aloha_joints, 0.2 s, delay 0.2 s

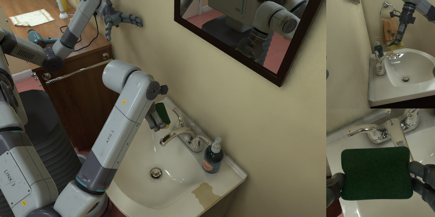R joints 4 62 28 124 -110 99 -51, 459 -405 178, 43 5 -90, -28 -94 -19, 76, tips 0 -51 145, 12 41 147, -12 43 147. L joints 42 7 -8 107 95 -86 37, 567 -1 280, -7 -99 -7, -97 9 -21, 126, tips 0 75 145, 12 -74 147, -12 -74 146. Torso joints 238. Camera 192 -834 735, 39 57 -72, 82 -57 0
[0.735, 0.126, -0.146, 1.859, 1.661, -1.496, 0.653, 1.00, 0.000, 0.075, 0.145, 0.012, -0.074, 0.147, -0.012, -0.074, 0.146, 0.075, 1.085, 0.491, 2.162, -1.912, 1.726, -0.898, 0.60, 0.000, -0.051, 0.145, 0.012, 0.041, 0.147, -0.012, 0.043, 0.147, 0.238]

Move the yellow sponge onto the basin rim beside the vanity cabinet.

[0.735, 0.126, -0.146, 1.857, 1.660, -1.495, 0.652, 1.00, 0.000, 0.075, 0.145, 0.012, -0.074, 0.147, -0.012, -0.079, 0.145, -0.159, 0.942, 0.790, 2.106, -2.008, 1.716, -1.265, 0.48, 0.000, -0.048, 0.146, 0.012, 0.039, 0.147, -0.012, 0.039, 0.147, 0.239]
